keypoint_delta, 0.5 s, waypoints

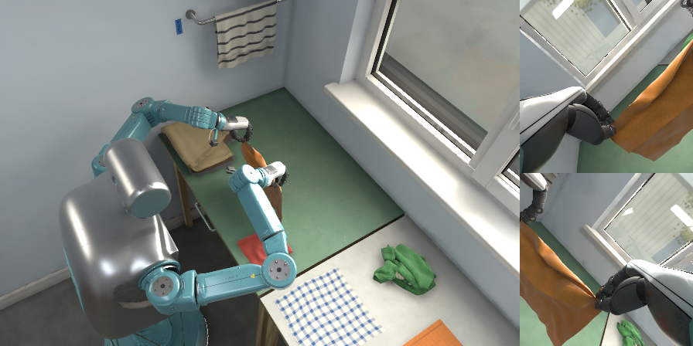R 96 1117 856, 23 96 19, 74 -29 61, 0, tips 15 37 126, 23 50 126, 4 51 126. L -19 1140 1074, 27 96 13, -87 29 -41, 0, tips 15 -40 123, 21 -54 125, 4 -53 124. Base. Camera 2218, 3 78 62, 100 -3 0

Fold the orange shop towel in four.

R498512557499500499499500499t501518494i497489495m500494497 L493511554499501499499501498t501496498i500504499m500500500 B500500500
